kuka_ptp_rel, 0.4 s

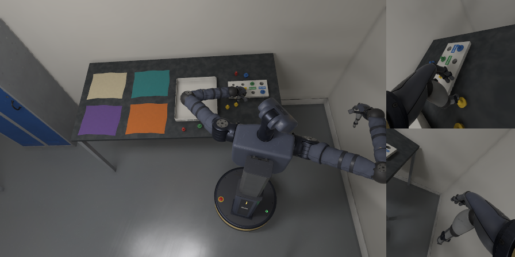R joints 43 124 -44 121 109 -45 7, 374 -483 336, 0 0 -100, 100 0 0, 96, tips 15 -12 123, 21 106 124, 4 106 125, -13 107 122, -28 104 102. L joints 74 55 -98 110 43 -45 50, 531 189 82, 2 0 -100, -92 40 -1, 40, tips 15 -19 124, 23 -74 125, 6 -74 125, -10 -41 66, -22 -39 60. Torso joints 780. Base. Camera -574 76 1734, 42 21 -88, 27 -96 -9

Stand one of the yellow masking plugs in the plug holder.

R: PTP_REL {A1 -0.07, A2 -0.10, A3 0.01, A4 -0.12, A5 -0.01, A6 -0.01, A7 -0.04}
L: PTP_REL {A1 -3.46, A2 4.25, A3 -0.53, A4 1.49, A5 -3.20, A6 3.21, A7 0.28}
